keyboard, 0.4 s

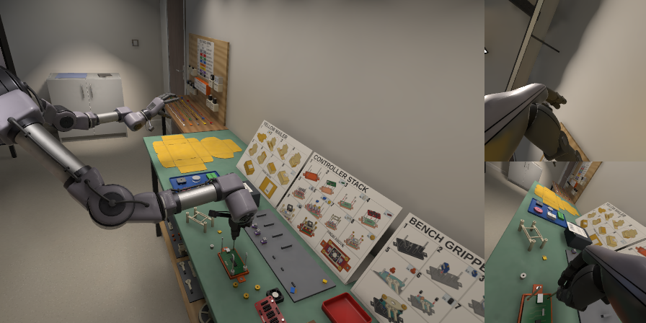R 21 641 747, -2 100 2, 8 -2 100, 3, tips 15 36 124, 21 55 125, 5 53 125, -12 43 56, -28 40 51. L -343 439 1495, 62 23 75, -35 94 0, 96, tips 15 12 123, 26 -105 124, 5 -106 125, -16 -106 122, -40 -102 103. Base. Camera 727, 3 44 90, 100 -7 0

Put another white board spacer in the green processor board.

R> f13 x3
